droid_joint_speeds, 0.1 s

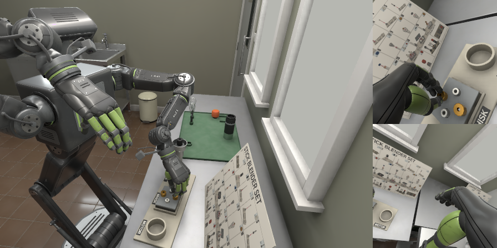R joints 3 137 28 116 120 -62 44, 391 -245 443, 0 0 -100, 100 0 0, 96, tips 15 -12 123, 21 106 124, 4 106 125, -13 107 122, -28 104 102. L joints 90 19 -110 107 44 -60 83, 462 -22 77, 0 1 -100, -92 39 1, 4, tips 15 -37 124, 24 -55 125, 6 -58 126, -9 -40 66, -21 -39 60. Torso joints 445. Base. Camera 709 -552 721, -32 80 -51, 92 39 3

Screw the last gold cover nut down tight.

[0.00, 0.00, 0.00, 0.00, 0.00, 0.00, 0.00, 0.00, 0.000, 0.000, 0.000, 0.000, 0.000, 0.000, 0.000, 0.000, 0.000, 0.000, 0.000, 0.000, 0.000, 0.000, 0.000, 0.00, -0.01, 0.00, -0.02, 0.01, 0.00, -0.01, 0.92, 0.005, 0.054, 0.000, 0.001, -0.057, 0.000, 0.005, -0.054, -0.007, 0.000, 0.000, 0.000, 0.000, 0.000, 0.000, 0.000, 0.000, 0.000, 0.00]
